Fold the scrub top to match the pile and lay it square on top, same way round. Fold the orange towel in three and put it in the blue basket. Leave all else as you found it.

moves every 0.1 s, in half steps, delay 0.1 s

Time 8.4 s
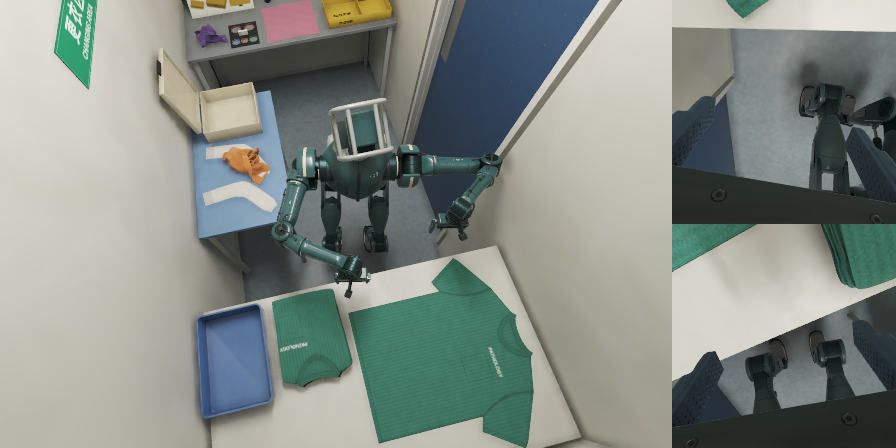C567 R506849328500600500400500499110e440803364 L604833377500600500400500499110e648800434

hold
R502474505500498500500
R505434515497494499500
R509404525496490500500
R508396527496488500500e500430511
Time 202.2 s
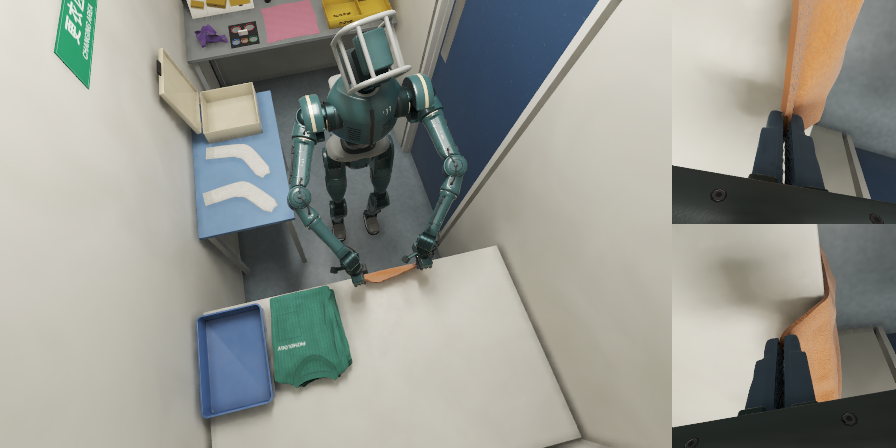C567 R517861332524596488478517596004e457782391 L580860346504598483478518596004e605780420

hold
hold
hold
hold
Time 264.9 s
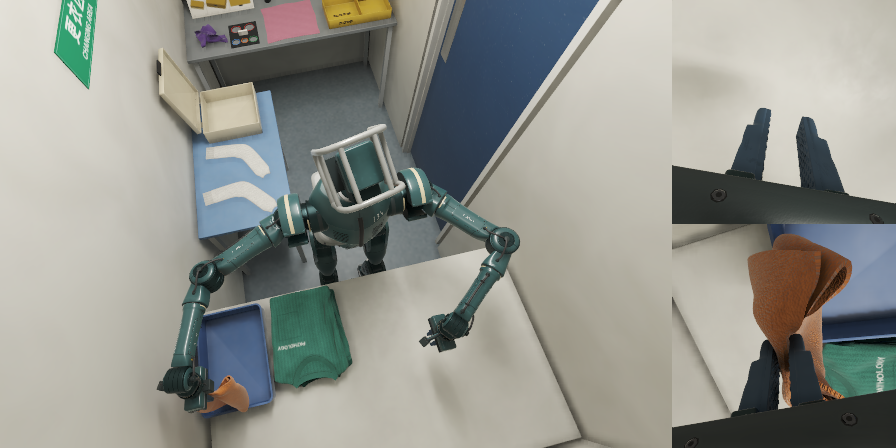C567 R391799225505597476479525594010e389761312 L575822268489599489479509597023e623758335

R499558503
R498556505499502498500
R498552510497502499500
R497550512495502498500
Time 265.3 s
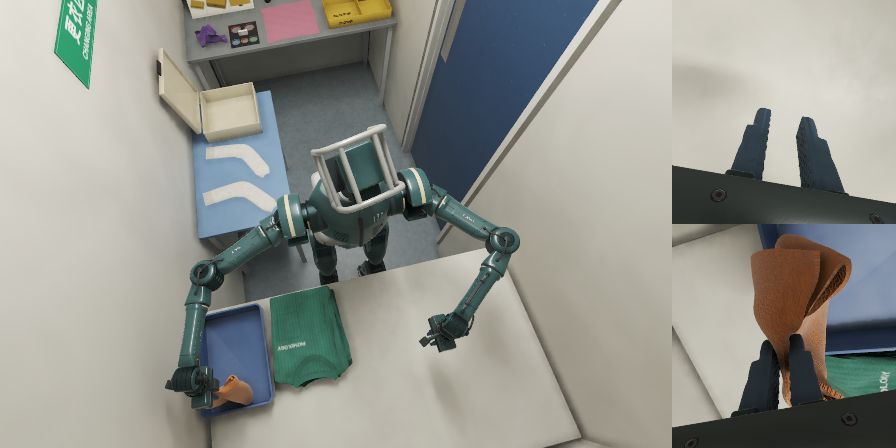C567 R391811226505597475479525594010e388764314 L575822268489599489479509597023e623758335

R495548519493500499500
R493544529490500498500
R492542536490502498500
R491540539492502497500
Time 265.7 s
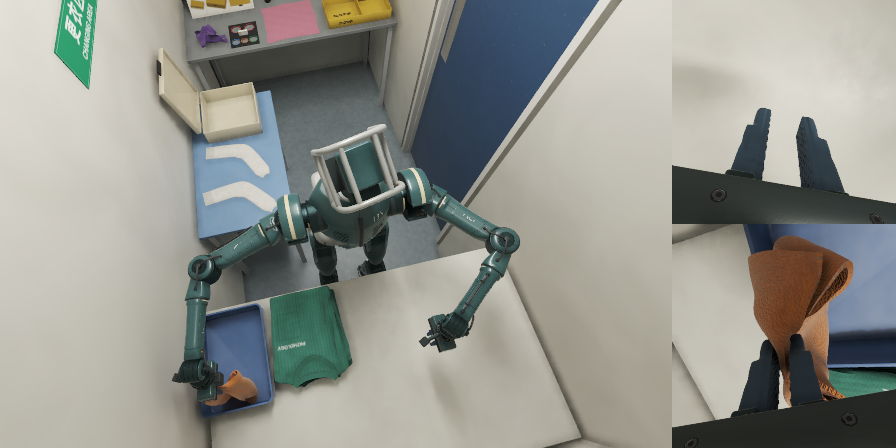C567 R390821230506595471479530593010e384766321 L575822268489599489479508597023e623758335

R493540538492500497500
R492540536
R491538539495500498500
R491536539495500498500
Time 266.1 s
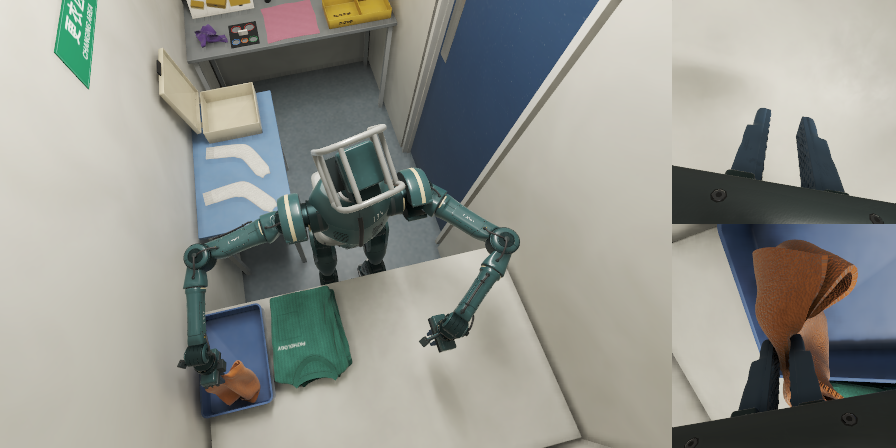C567 R388830238507594466480535592010e379766331 L575822268489599489479509597023e623758335

R490536542493500499500
R490536542
R491532543495500498500
R492530541495500498500
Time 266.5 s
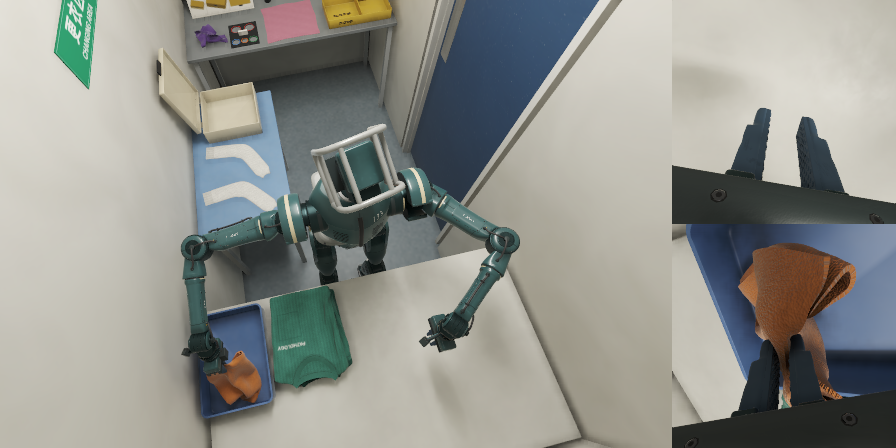C567 R386837246508592463480538590010e376764339 L575822268489599489479509597023e623758335

R494518527
R498506510
hold
hold
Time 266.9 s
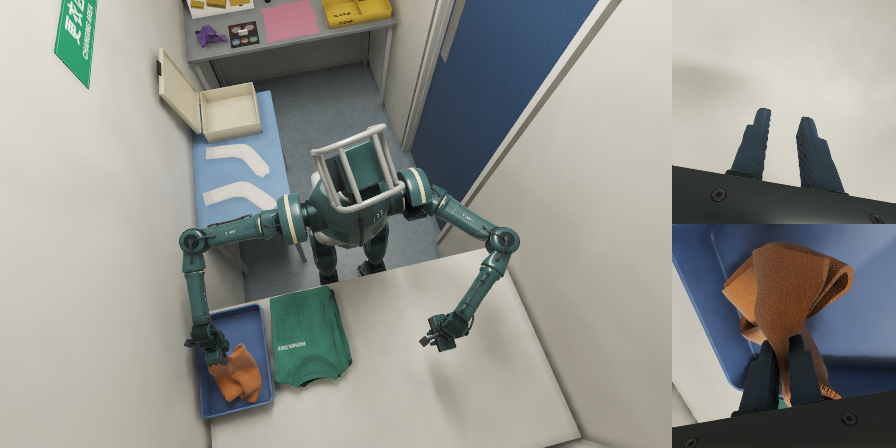C567 R385841252509592461480540589010e375762343 L575822268489599489479509597023e623758335

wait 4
R500500500
R499498507496500500500
R496492521
R492488532493500499500e491488539
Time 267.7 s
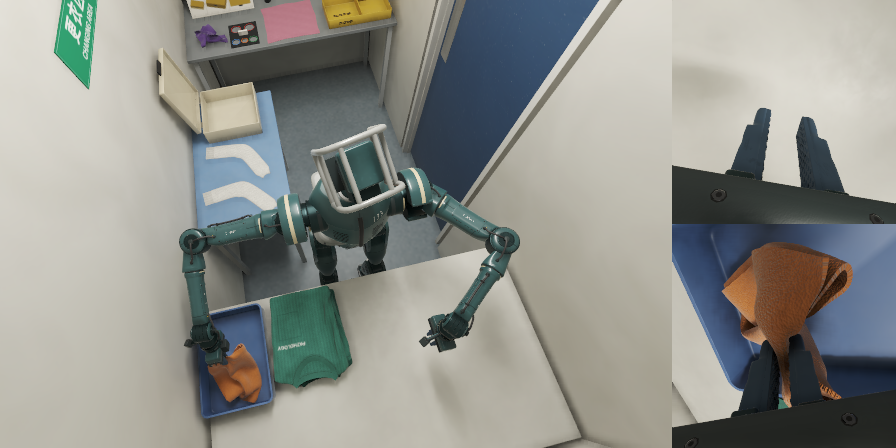C567 R385841252509591460480541589010e375762344 L575822268489599489479509597023e623758335

R491488535493500499500e493488544
R491492535492500497500
R492496536495500498500
R492498536495500498500
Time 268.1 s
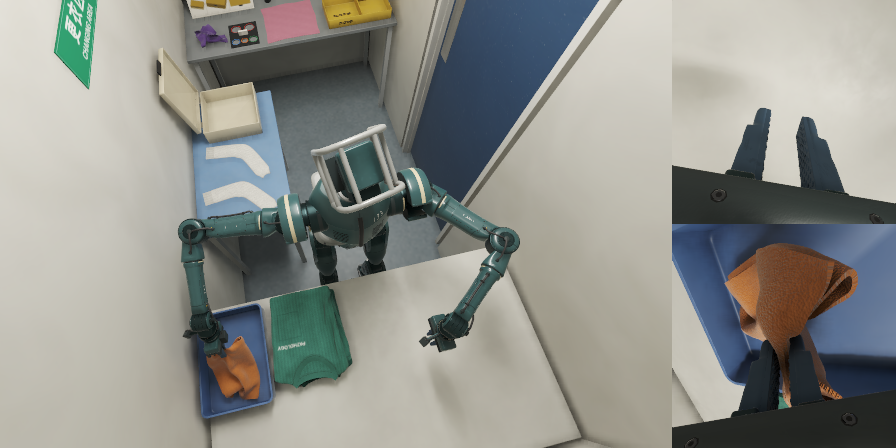C567 R383839259509589456480545587010e374759352 L575822268489599489479509597023e623758335

R494500536495500498500
R492502536493500499500
R491504535493500499500
R495504528495500498500
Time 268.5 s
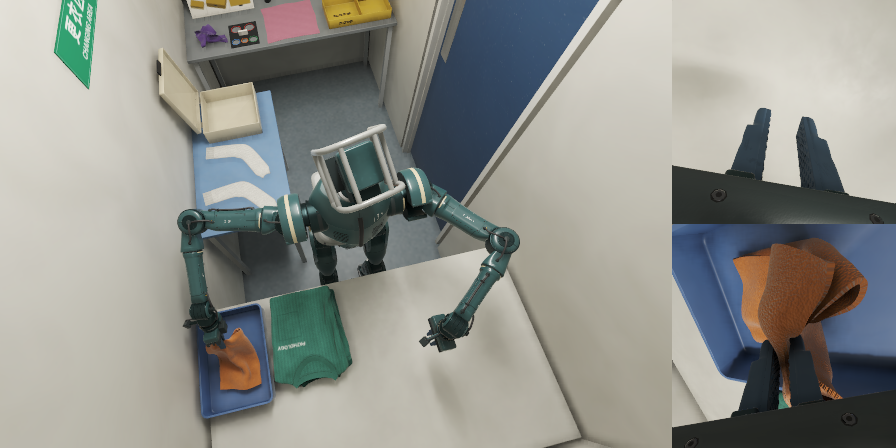C567 R382839267510588453481548586010e374755359 L575822268489599489479509597023e623758335

R498502514
hold
hold
hold
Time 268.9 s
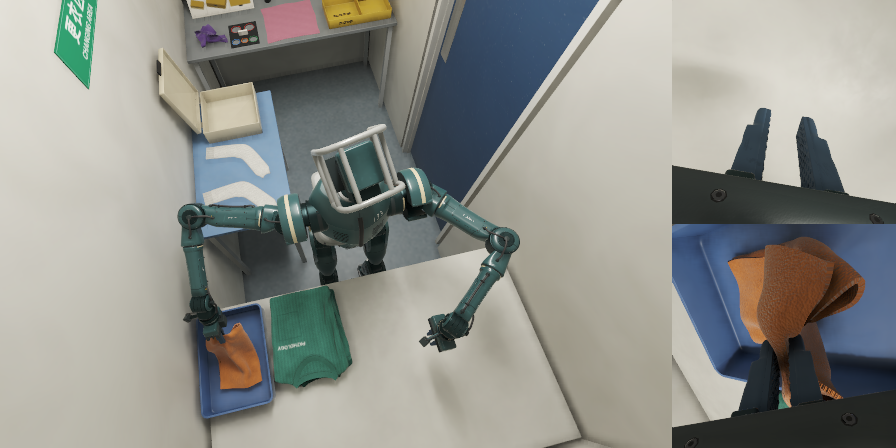C567 R381840271511587451481550585010e374754363 L575822268489599489479509597023e623758335

hold
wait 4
R498516510505500502500
R495534519512500503500
R494544522517500503500
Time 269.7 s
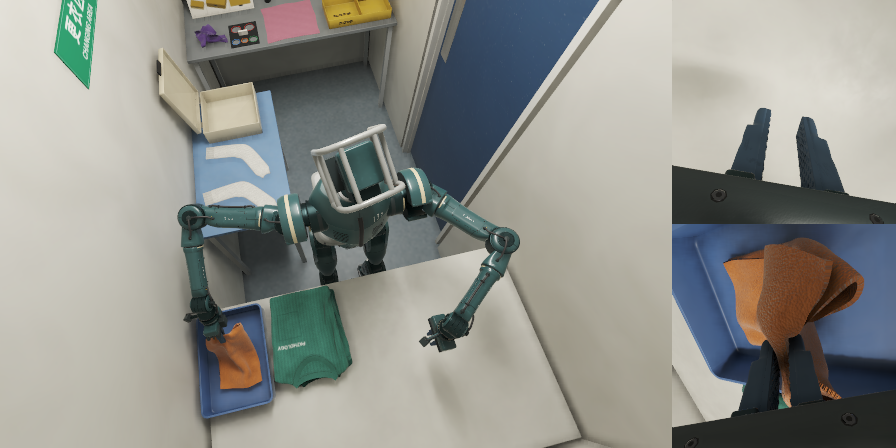C567 R381842272510588454480547586010e374754362 L575822268489599489479509597023e623758335

R494544522517502503500
R494544522517502503500
R494544522517500503500
R495544519518500505500
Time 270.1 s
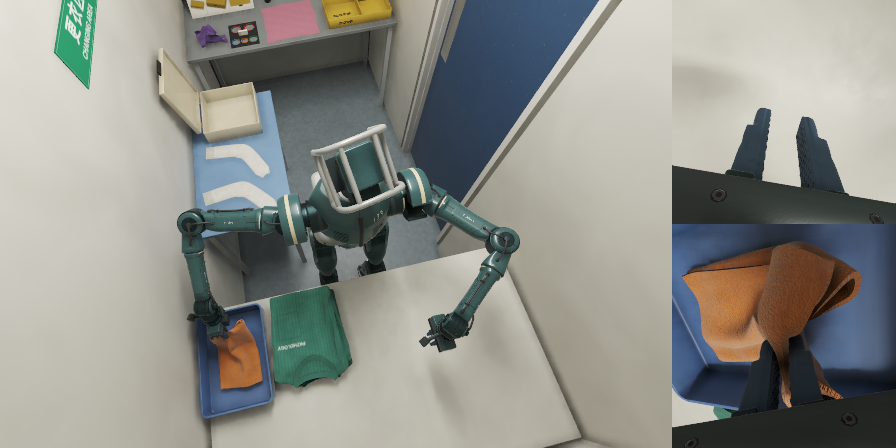C567 R380851276508593464480537591010e374755358 L575822268489599489479509597023e623758335

R495544519518500505500
R495544519517500503500
R495544519517500503500
R496544515517500503500
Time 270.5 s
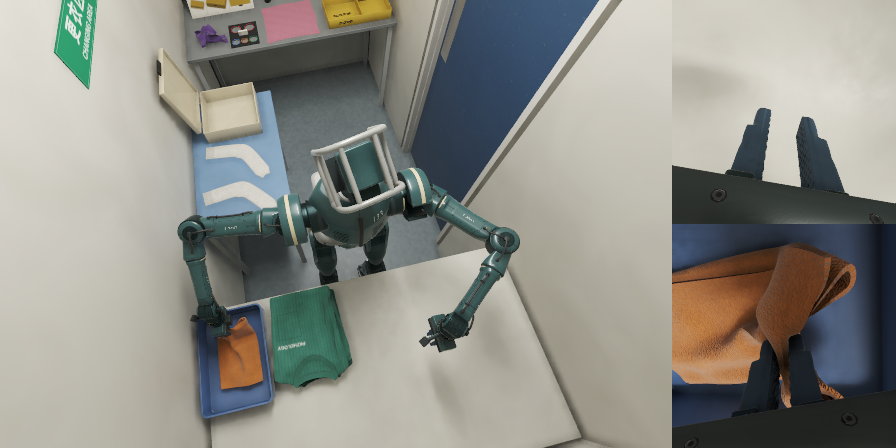C567 R379860280505597476479525595010e374758352 L575822268489599489479509597023e623758335

R499546512517500503500
R497546508517500503500
R499542507515500504500
R500526504510500502500
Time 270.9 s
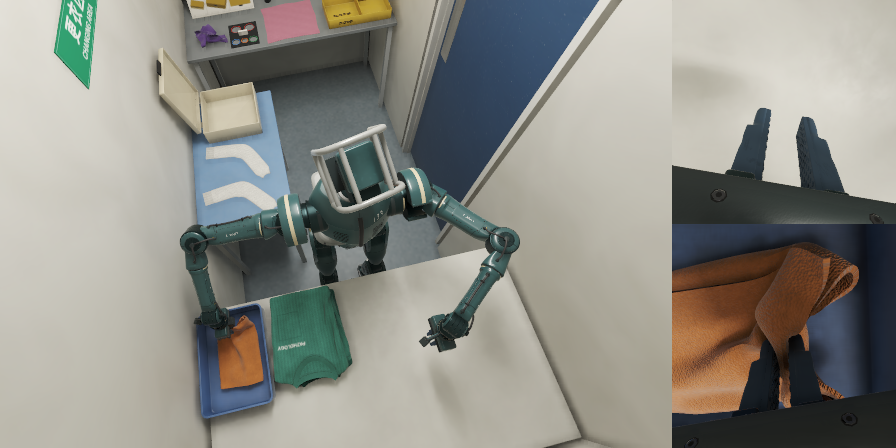C567 R378870282503599487479513597010e375762345 L575822268489599489479509597023e623758335

hold
R498500501
hold
R499502498
R501506493498500501500
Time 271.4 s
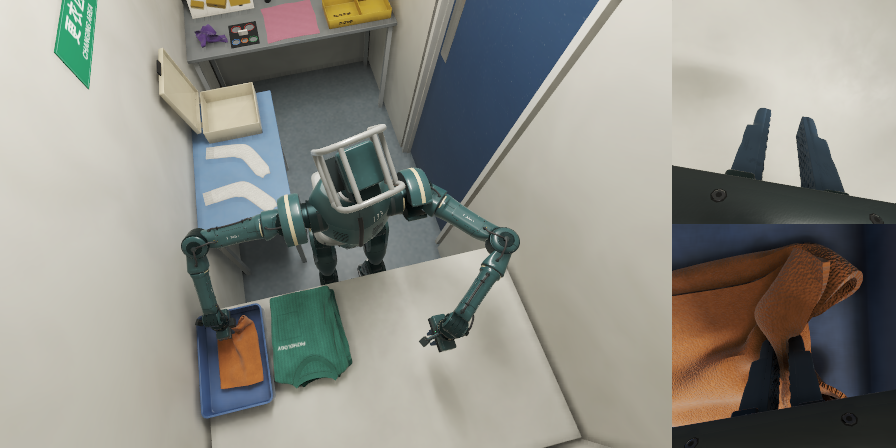C567 R378872283502599490479511597010e375764342 L575822268489599489479509597023e623758335

R501510488496500500500
R502512486493500499500
R502510484490500498500
R503508481492500497500
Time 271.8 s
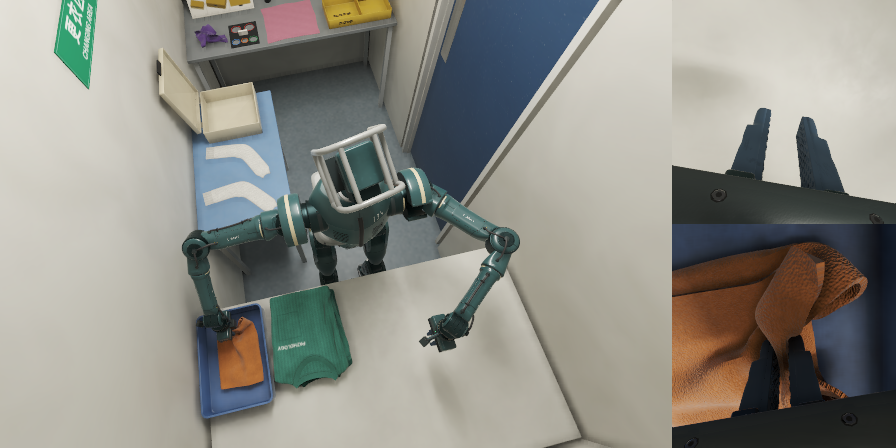C567 R378874280503599486479514597010e376765341 L575822268489599489479509597023e623758335

R503506481493500499500
R502506479493500499500
R503506481493500499500
R502504486
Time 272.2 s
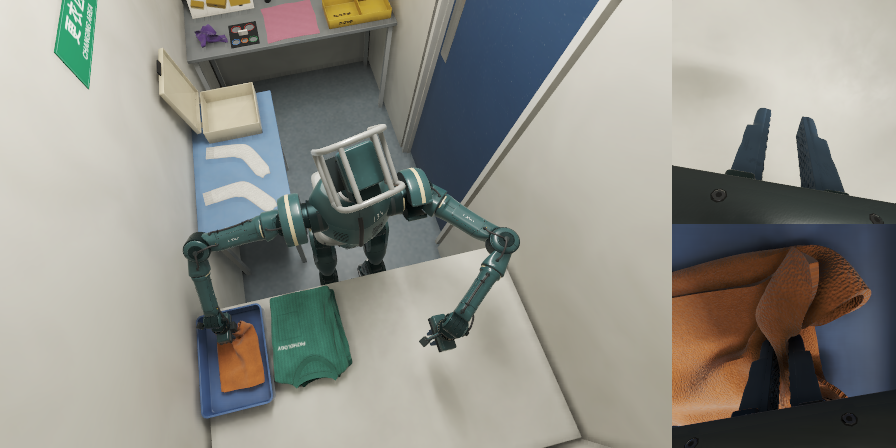C567 R379875277504598481479519596010e376766340 L575822268489599489479509597023e623758335

hold
hold
hold
R501502493502500499500
R501502487503500501500
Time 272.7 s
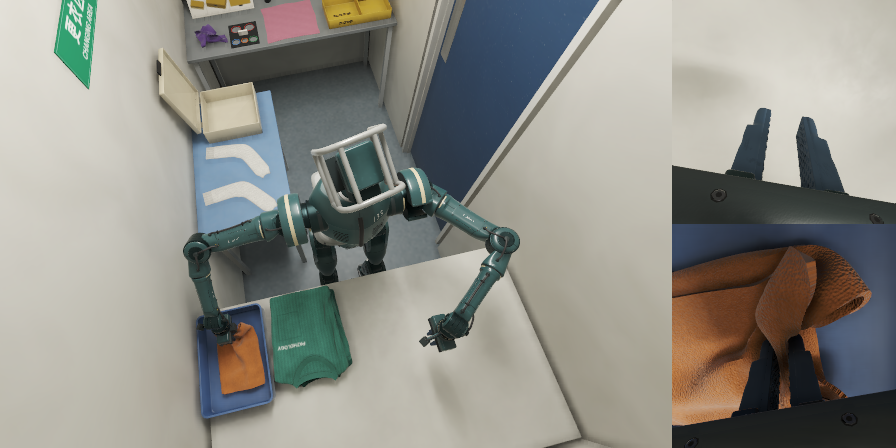C567 R379875276504598480479520596010e376767339 L575822268489599489479509597023e623758335

R501502482503500501500
R501502487504500500511
R500502496507500501500
R498502505508500503517
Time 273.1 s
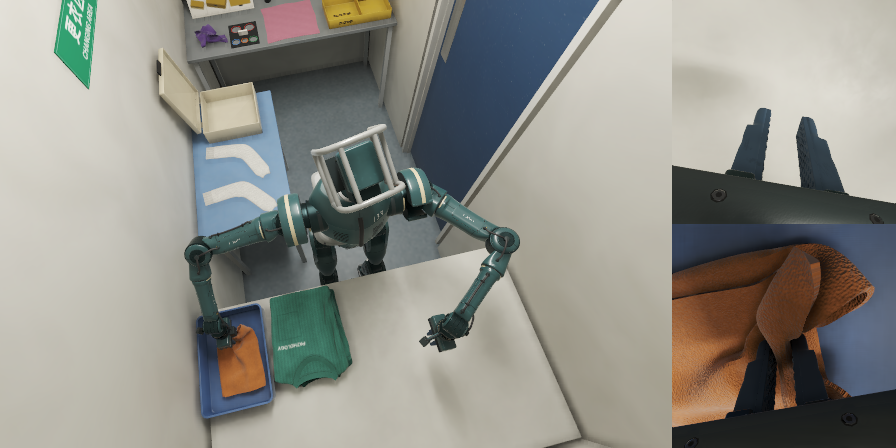C567 R379875273504599483479517596019e377768337 L575822268489599489479509597023e623758335

R497500512508500503500
R498500514510500502515
R498500514507500501500
R497500512505500502516
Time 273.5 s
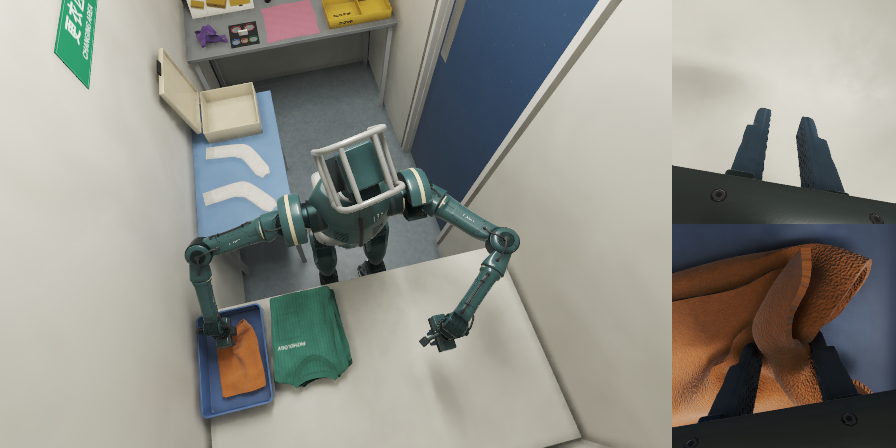C567 R379875275502599490479510597044e377769336 L575822268489599489479509597023e623758335

R496500515505500502500
R498500514504500500513
R497500512504500500500
R496500511504500500500
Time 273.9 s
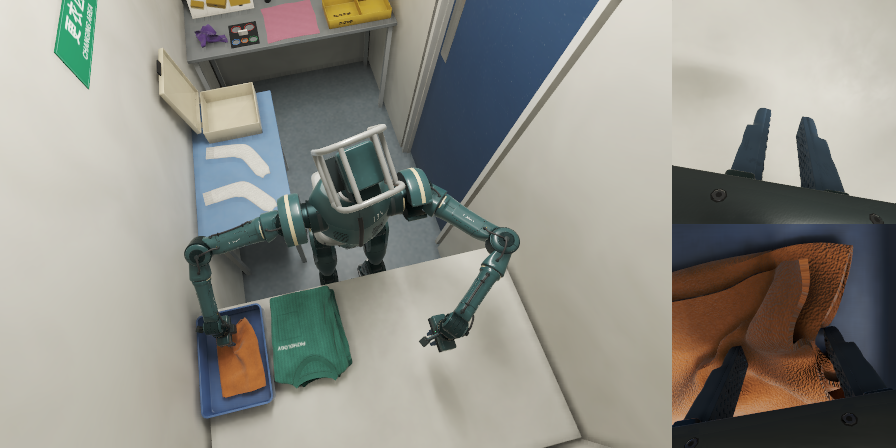C567 R378875278502600493478507597066e377768337 L575822268489599489479509597023e623758335

R497500508
R499500503503500501500
hold
hold
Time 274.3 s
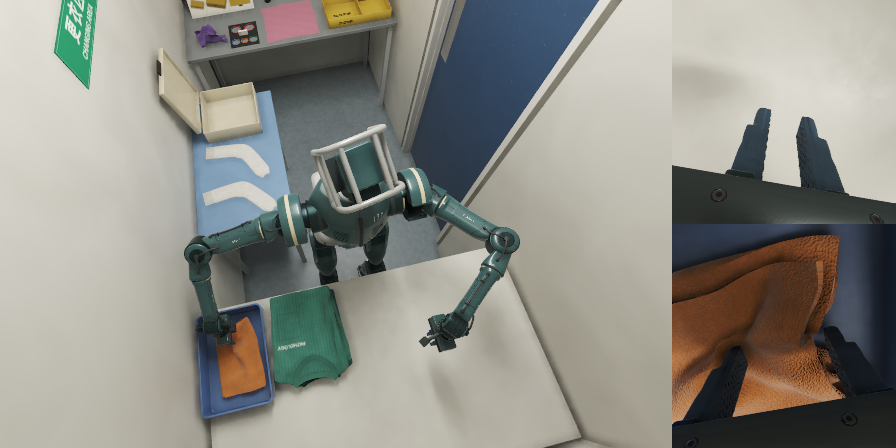C567 R378875279501600495478505597066e377768337 L575822268489599489479509597023e623758335

R500502500
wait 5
R499474507502500499506
R497450512503500501500
R498434510
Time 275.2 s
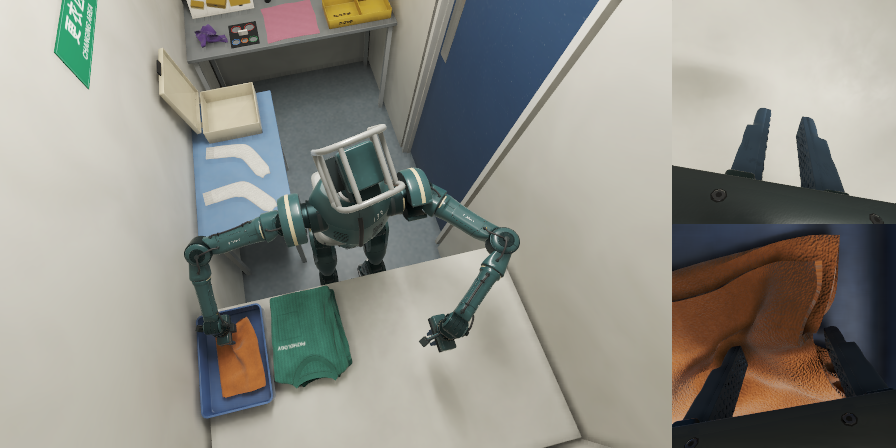C567 R378874280501600496478504598070e377767338 L575822268489599489479508597023e623758335

R503436503
R505436496
R508438494
R510440493e493492525
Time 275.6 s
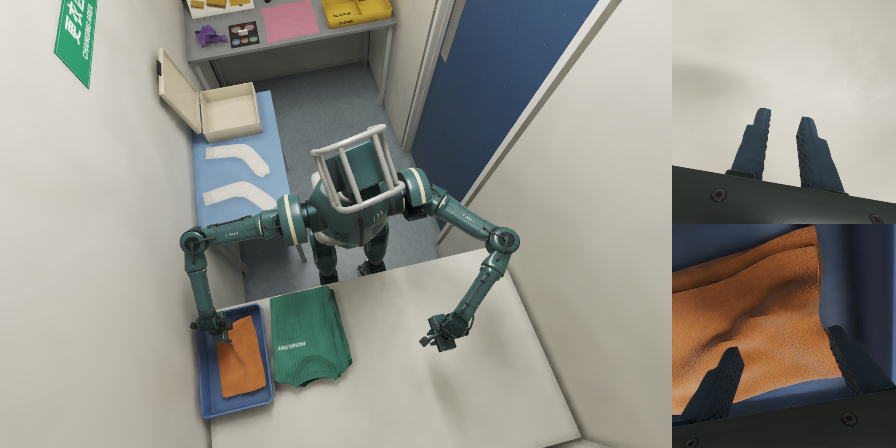C567 R378860281501600496478504598072e375762345 L575822268489599489479509597023e623758335

R514444492e496494521
R521448488497500499500e497498517
R529452487
R537454484497500499500
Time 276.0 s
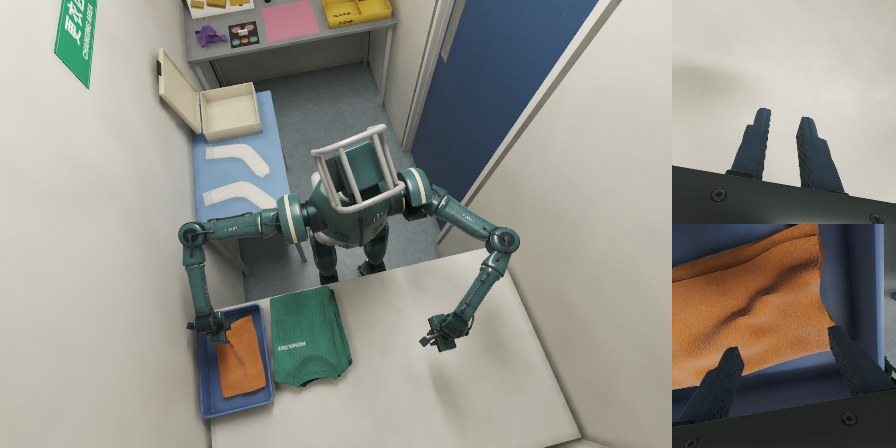C567 R381848279501600495478505597072e374760349 L575822268489599489479509597023e623758335

R542454481497500499500
R545454478496500500500
R547454477496500500500
R548456479497500499500
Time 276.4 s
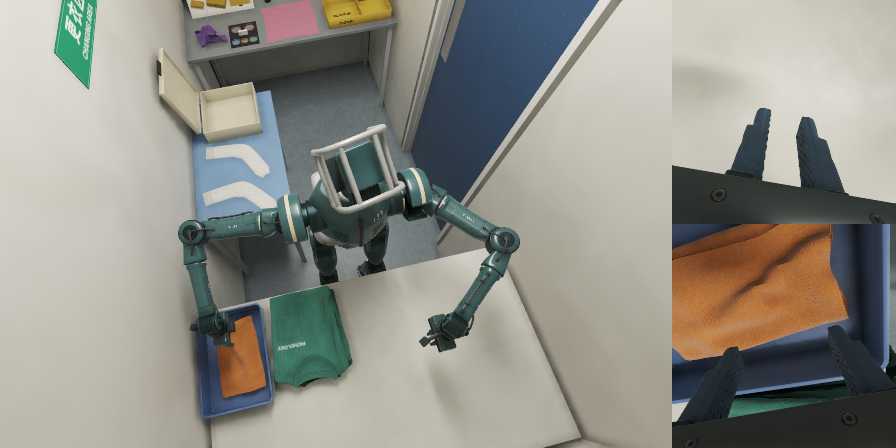C567 R389838275501600493478507597072e374760349 L575822268489599489479509597023e623758335

R548456479497500497500
R543456479
R541454480497500499500
R542454481
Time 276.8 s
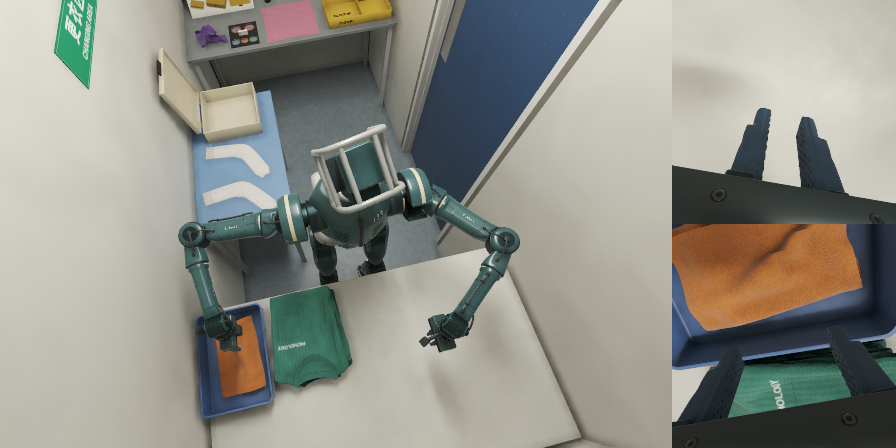C567 R399829271502600490478510597072e375761347 L575822268489599489479509597023e623758335

R539454480
R539456480
R539456480
R541456480
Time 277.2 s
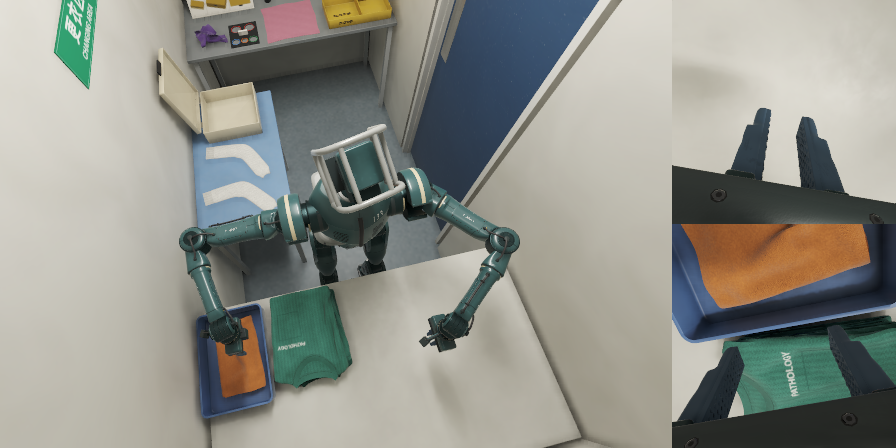C567 R407819267502599490478510597072e376762341 L575822268489599489479509597023e623758335

R538460481
R525474487
hold
hold
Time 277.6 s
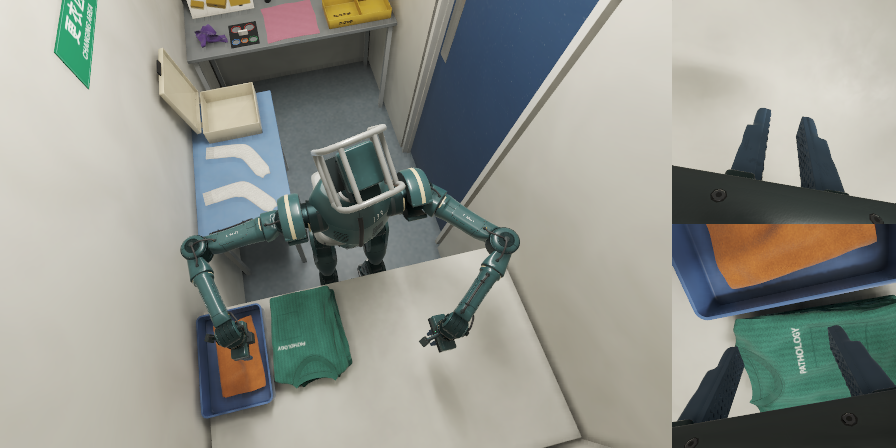C567 R415811263502599490478510597072e378763335 L575822268489599489479509597023e623758335

hold
hold
R481514502502514499500
R463528501502528499497
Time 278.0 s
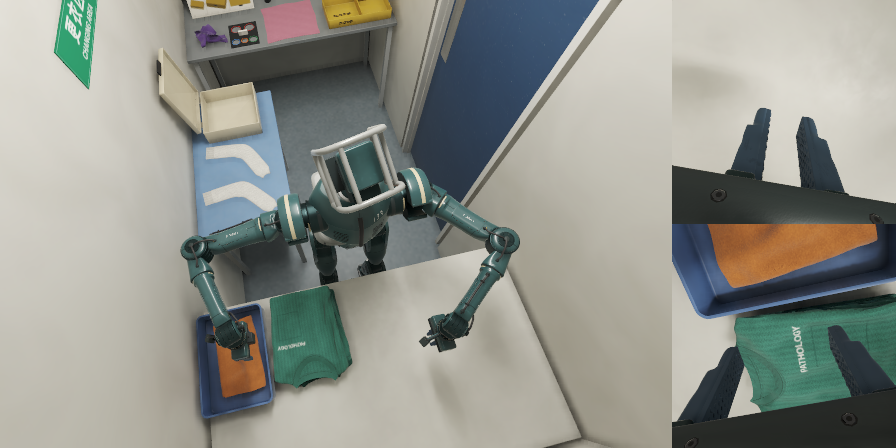C567 R414811263502599490479510597072e378763335 L575822268489599489479509597023e623758335

R455536502501536497500
R457536502501536497500
R458536503503534497500
R460536503504534498500
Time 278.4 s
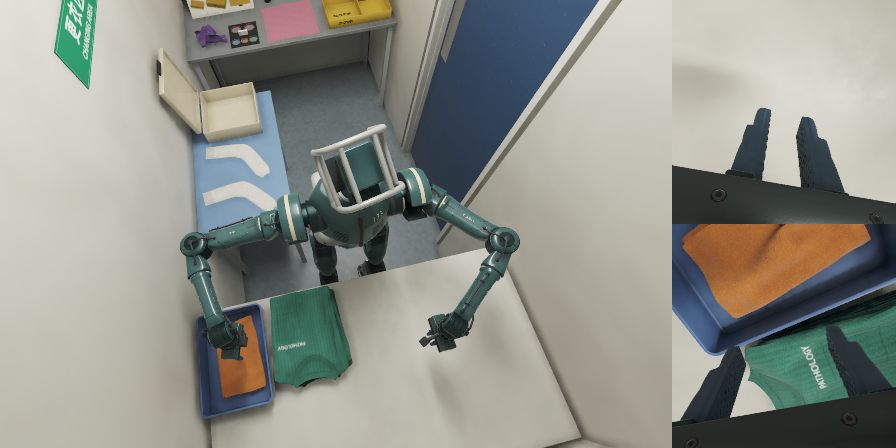C567 R405819263502600491504509600069e377763338 L575822268489599489479509597023e623758335

R459538505504534498500
R459538505501534497497
R461538506501534497500
R463540505502534499500
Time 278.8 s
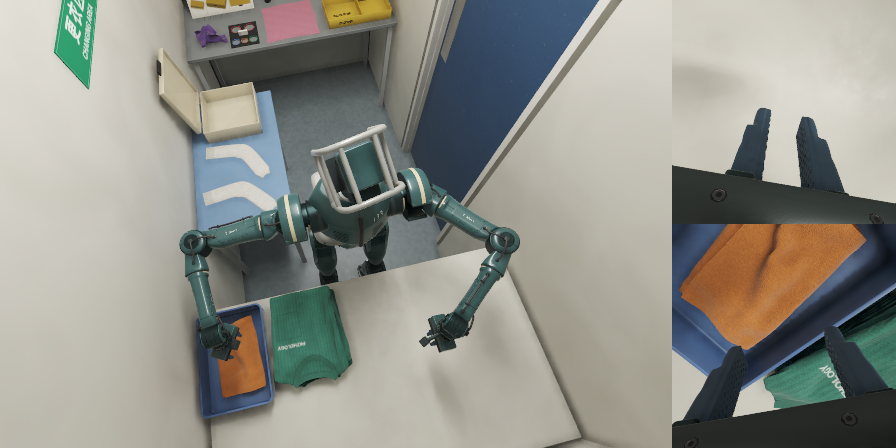C567 R397827264502600493528506596066e376762340 L575822268489599489479509597023e623758335

R463540505504536500500
R463540505504536500497
R466542508504534500500
R467542510504534500500
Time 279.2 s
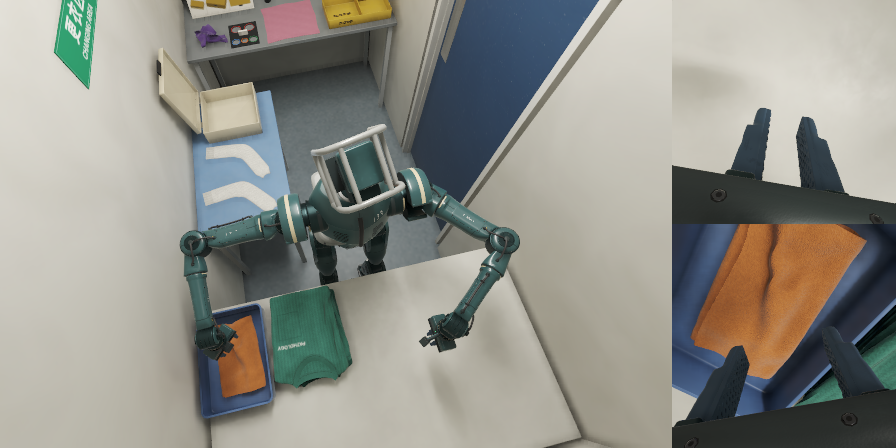C567 R389835266501600496552503585063e376763340 L575822268489599489479509597023e623758335

R466542508504534500500
R467544510504534500497
R468544512504534500500
R470540511503532501500
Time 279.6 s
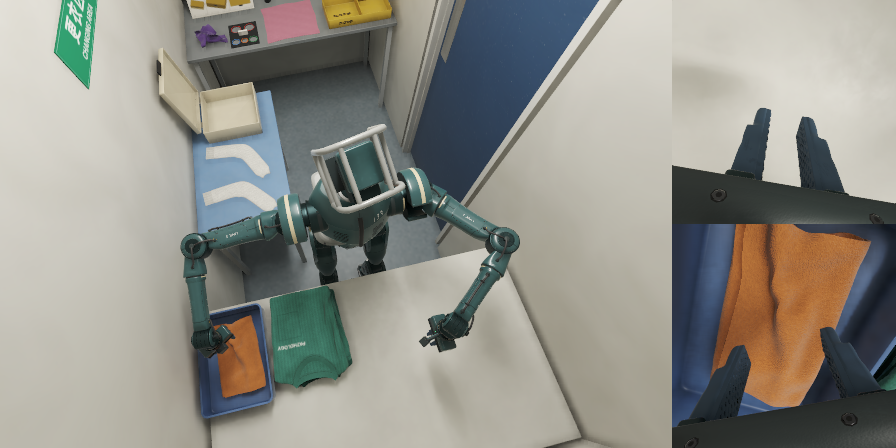C567 R382844268500600499571501570060e376764339 L575822268489599489479509597023e623758335

R481526506502520499500
R494510501500508500500
hold
hold
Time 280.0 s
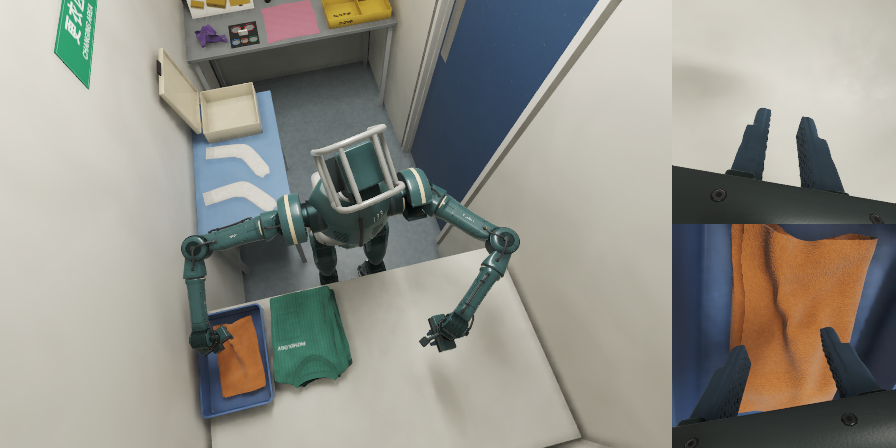C567 R379849269500600500580500561060e376765338 L575822268489599489479509597023e623758335

R497516508500500500500
R492532517500502500500
R489542520
R490542517500502500500
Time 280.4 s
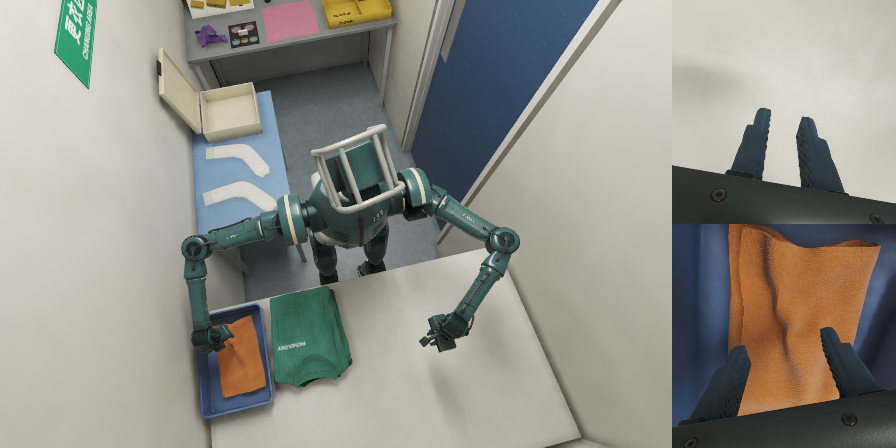C567 R378853271500600500580500560060e376765339 L575822268489599489479509597023e623758335

R494544516500502500500
R495544513500504500500
R496542511
R496544511500502500500
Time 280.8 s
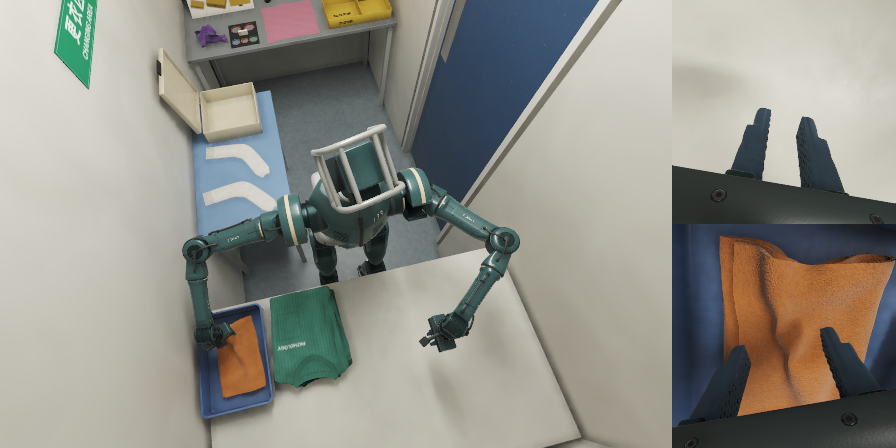C567 R376862274500600500581500558060e377766338 L575822268489599489479509597023e623758335

R497544508500502500500
R496546506500504500500
R497546503
R499542503
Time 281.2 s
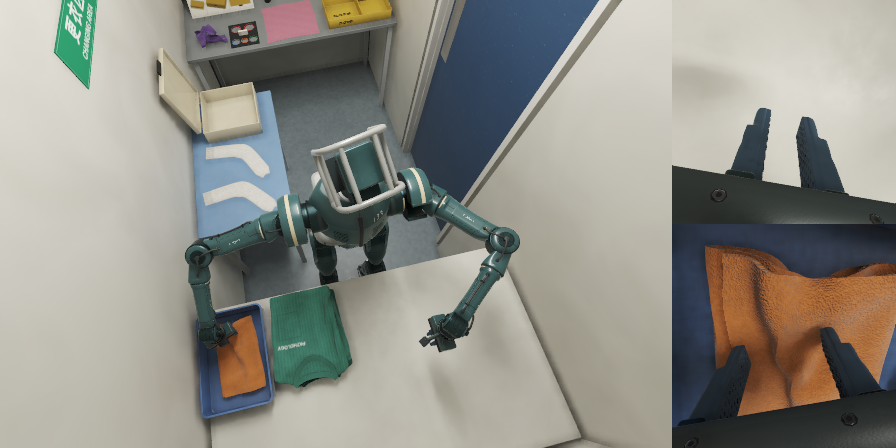C567 R376872276500600501582500557060e378769335 L575822268489599489479509597023e623758335

R500526500
hold
hold
hold
R500504500
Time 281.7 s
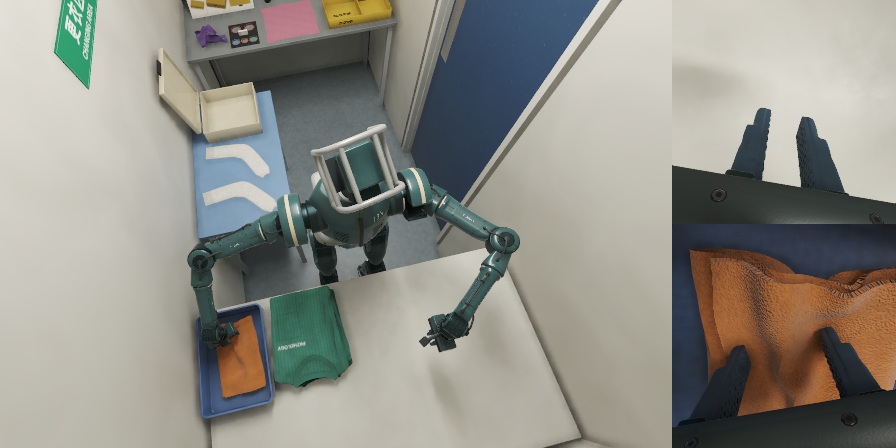C567 R376876276500600500582500557060e379772333 L575822268489599489479509597023e623758335

R500506500
R500506500
hold
hold
R500504500500500500505
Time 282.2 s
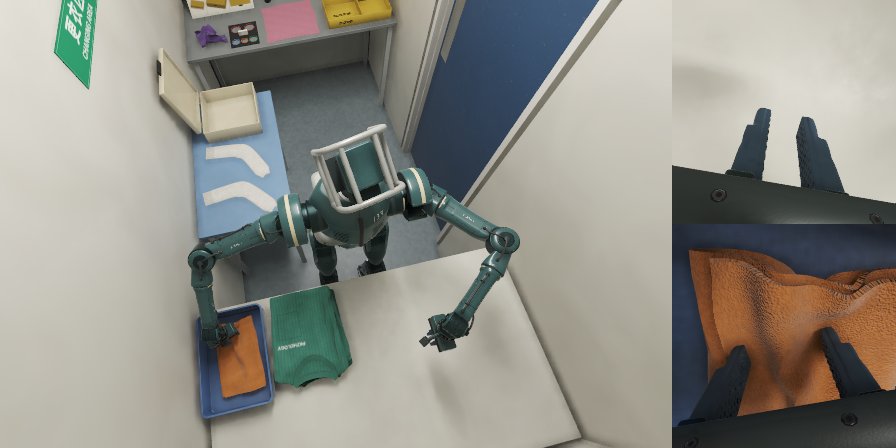C567 R376877276500600500582500557060e379772332 L575822268489599489479509597023e623758335

hold
R500504500500500500505
hold
R500502500500500500506
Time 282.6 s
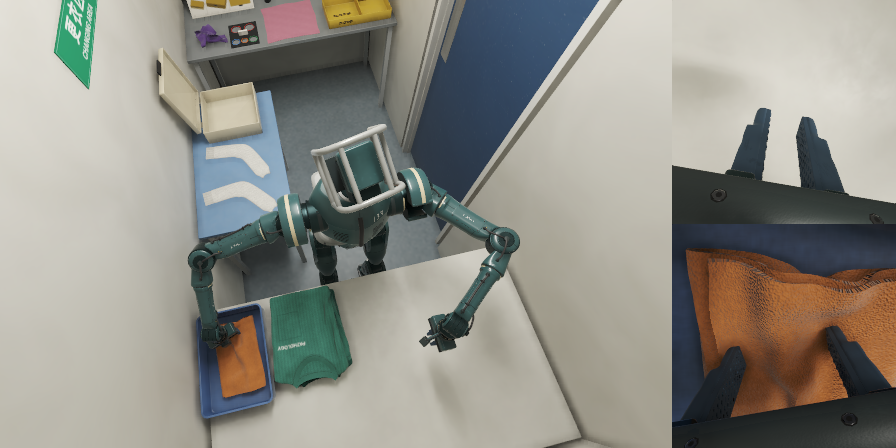C567 R376877276500600500582500557070e379772332 L575822268489599489479509597023e623758335

hold
R500502500500500500505
hold
R500502500500500500506
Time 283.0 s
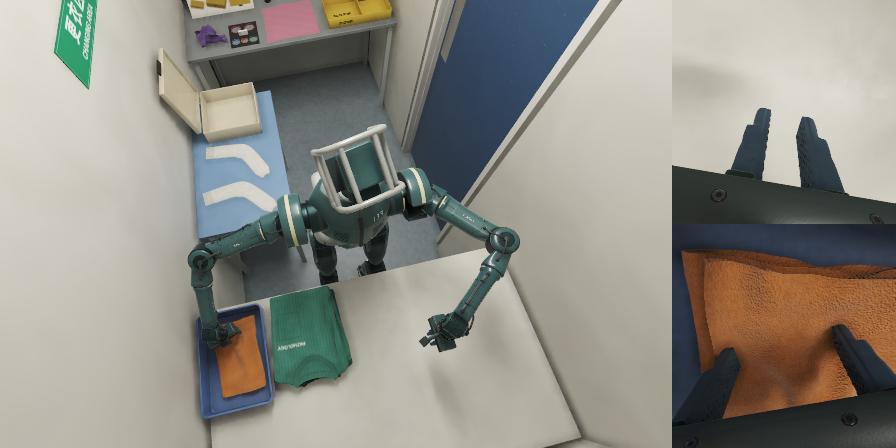C567 R376877276500600500582500557080e379772333 L575822268489599489479509597023e623758335

hold
hold
hold
R500480500
R501456497
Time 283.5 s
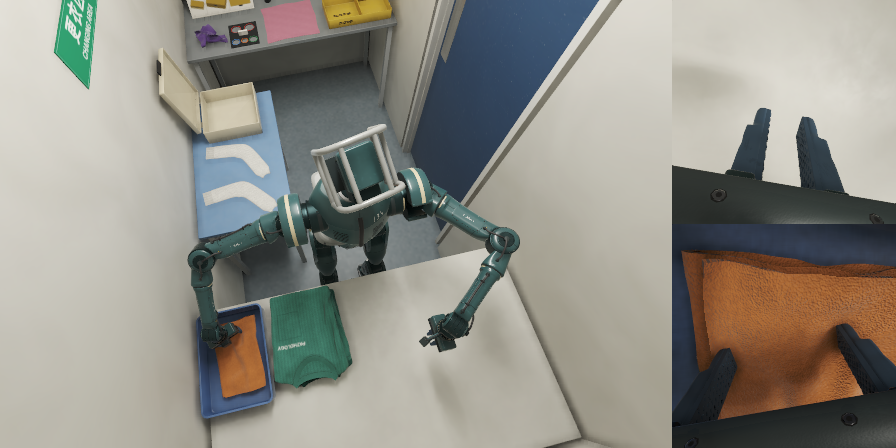C567 R376877276500600500582500557085e379772333 L575822268489599489479509597023e623758335

R501446493500502500500
R504452489500504500500
R510458478500508500500
R517460469500510500500
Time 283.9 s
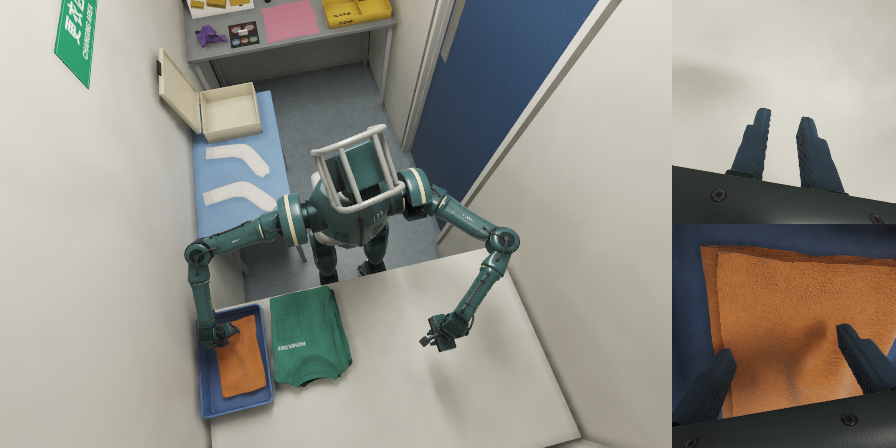C567 R376867275500600500583500555086e377768336 L575822268489599489479509597023e623758335

R522464460500510500500
R525468454502510499500
R526476449502510499500
R524484450500510500500
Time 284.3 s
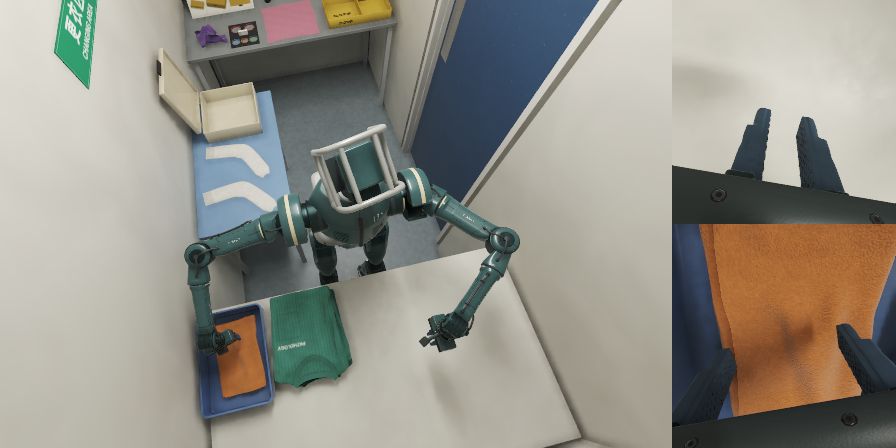C567 R380860267500600500587500549086e378769333 L575822268489599489479509597023e623758335

R525490452498510501500
R524494455500510500500
R525496452500510500500
R524496450500510500500
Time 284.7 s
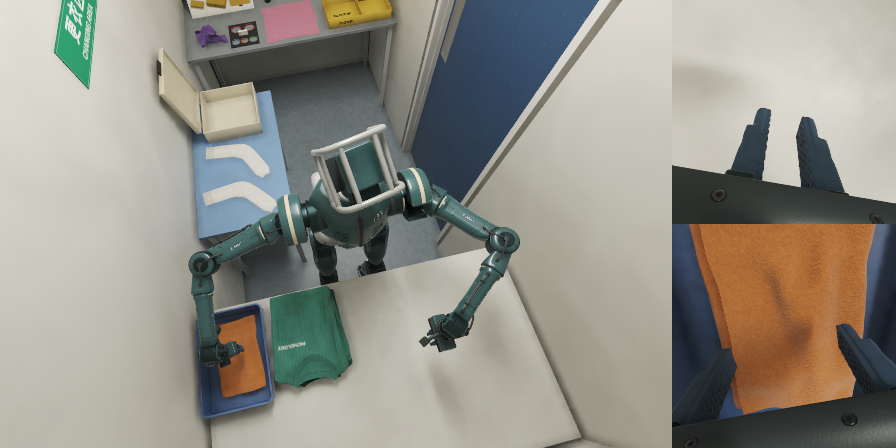C567 R385857257500600500590500543086e382772326 L575822268489599489479509597023e623758335

R526498449500510500500
R523498453500510500500
R515500469
hold
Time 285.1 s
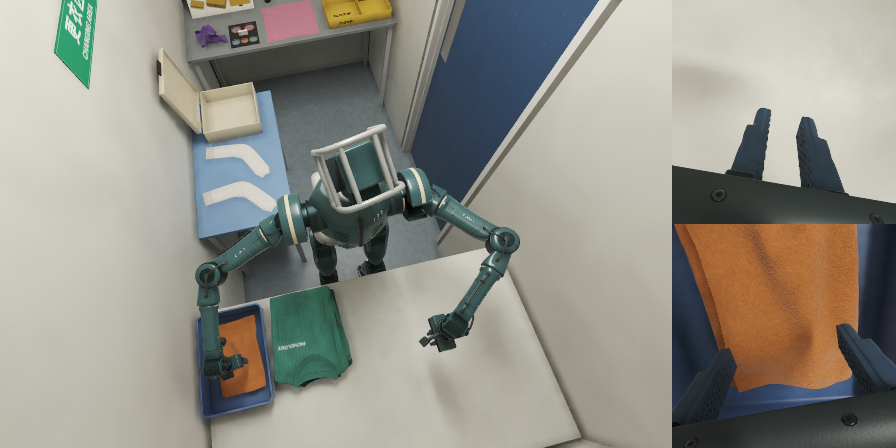C567 R390856246500600501593499536086e387776317 L575822268489599489479509597023e623758335

hold
hold
R500500500
R500502500
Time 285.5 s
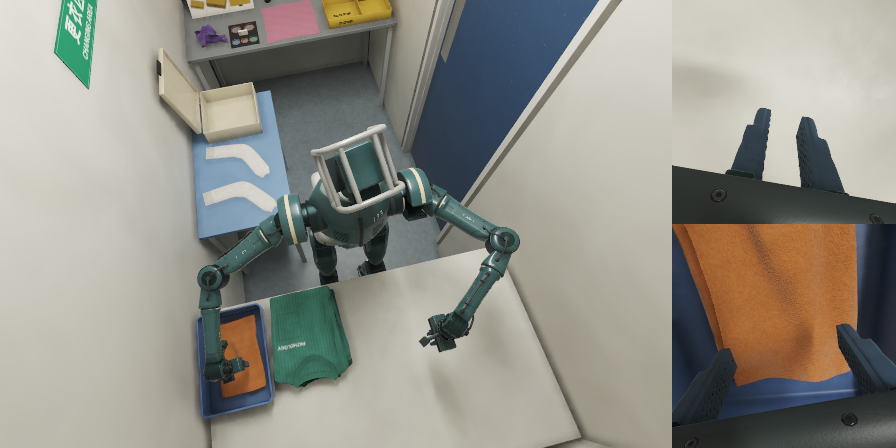C567 R391856245500600500593500535086e388777316 L575822268489599489479509597023e623758335

R503516503
R506530504500502500500
R507540506
R507540506
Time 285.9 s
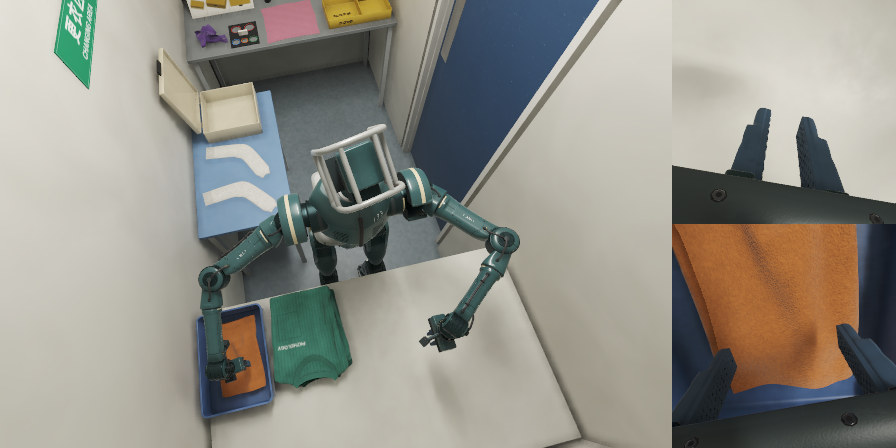C567 R392860245500600500594500535086e389778316 L575822268489599489479509597023e623758335

R506540504
R504540505
R503540503
R503540503
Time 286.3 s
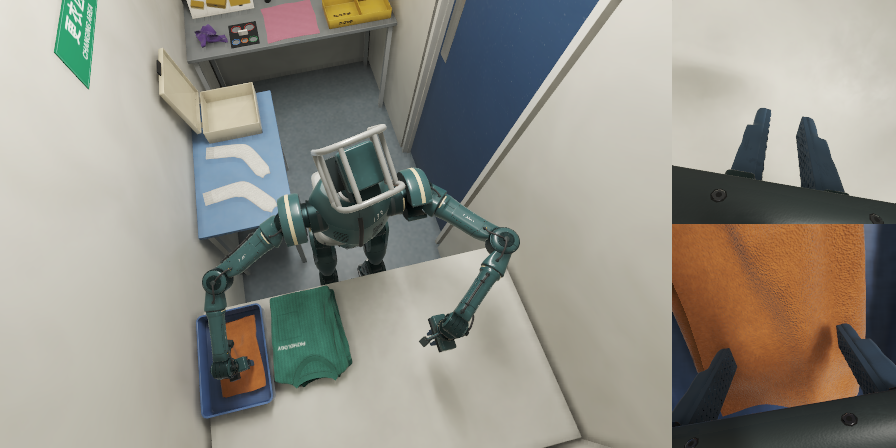C567 R393869246500600500594500535086e391781315 L575822268489599489479509597023e623758335

R503540501
R501538502
R498524501
R500508500
